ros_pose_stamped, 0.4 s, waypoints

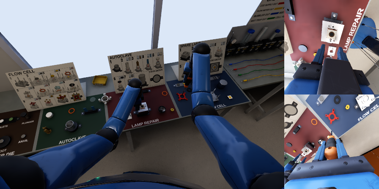R 661 -247 271, 0 0 -100, -24 -97 0, 32. L 563 67 111, 0 0 -100, -96 -29 0, 44. Base. Camera 103 4 910, 57 3 -82, 6 -100 0
right_pose: {position: {x: 0.6611, y: -0.2466, z: 0.2713}, orientation: {x: -0.993, y: 0.120, z: 0.000, w: 0.001}}
right_gripper: {position: 0.0317}
left_pose: {position: {x: 0.5626, y: 0.0670, z: 0.1109}, orientation: {x: 0.803, y: -0.597, z: -0.001, w: 0.001}}
left_gripper: {position: 0.0436}
base: {forward: 0.0000, left: 0.0000, turn_left: 0.000}

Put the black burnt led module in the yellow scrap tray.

right_pose: {position: {x: 0.6609, y: -0.2466, z: 0.2717}, orientation: {x: -0.993, y: 0.120, z: 0.000, w: 0.002}}
right_gripper: {position: 0.0002}
left_pose: {position: {x: 0.5809, y: 0.0301, z: 0.1107}, orientation: {x: 0.803, y: -0.597, z: 0.001, w: 0.001}}
base: {forward: 0.0001, left: 0.0001, turn_left: 0.000}
